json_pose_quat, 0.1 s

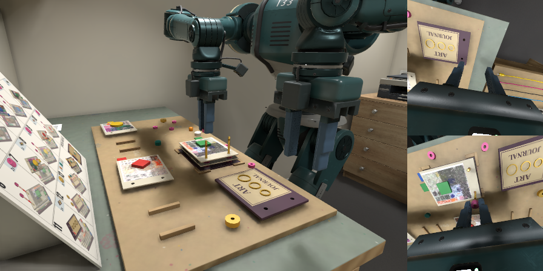R 402 134 921, 1 0 -100, -1 100 0, 17. L 365 398 942, 0 0 -100, 1 100 0, 48. Base. Camera 664 649 1097, -42 -85 -32, -90 45 -1
{"right": {"position": [0.402, 0.134, 0.921], "rotation": [0.003, -0.003, 1.000, -0.002], "gripper": 0.017}, "left": {"position": [0.365, 0.398, 0.942], "rotation": [0.002, 0.003, 1.000, -0.001], "gripper": 0.048}, "base": [0.000, 0.000, 0.000]}

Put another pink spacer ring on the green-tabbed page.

{"right": {"position": [0.401, 0.134, 0.907], "gripper": 0.011}}
